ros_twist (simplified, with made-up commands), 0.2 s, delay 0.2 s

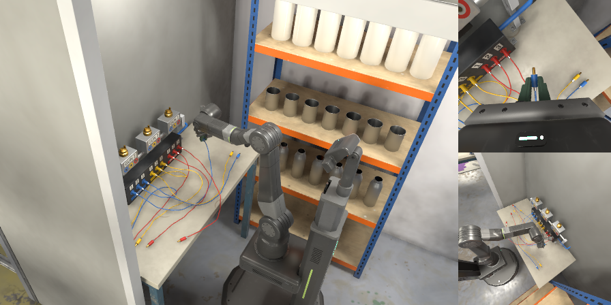R 566 -213 964, 30 -21 -93, -57 -82 0, 12. Base. Camera -249 1150 2256, 33 -68 -66, -88 -47 4

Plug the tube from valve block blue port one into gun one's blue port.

twist: {linear: {x: 0.071, y: 0.097, z: 0.100}, angular: {x: 0.00, y: 0.00, z: 0.69}}
gripper: {position: 0.000}
cmd_vel: {linear: {x: 0.000, y: 0.000}, angular: {z: 0.00}}
